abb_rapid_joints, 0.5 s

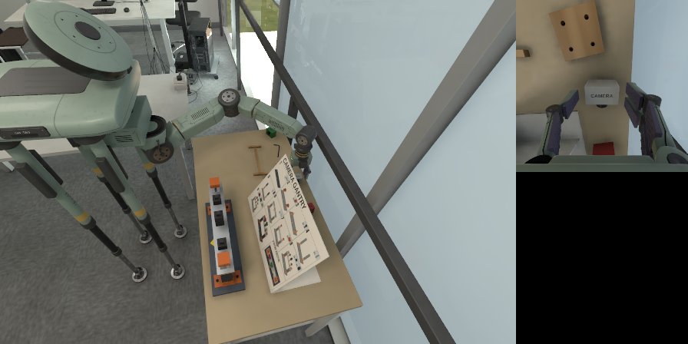R joints -31 105 101 75 72 83 -132, 834 -64 50, 0 0 -100, 100 1 0, 76. Torso joints 621. Base. Camera 510 -777 939, 12 64 -76, 99 -14 4
MoveAbsJ [-30.8,105.1,101.3,74.9,72.4,83.4,-132.0], vmax, fine, tool0;
g_MoveTo 76.1;
Set_torso [620.6];
Set_base [0.0,0.0,0.0];

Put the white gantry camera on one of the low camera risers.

MoveAbsJ [-30.8,104.6,101.6,75.0,72.7,82.9,-131.6], vmax, fine, tool0;
g_MoveTo 45.1;
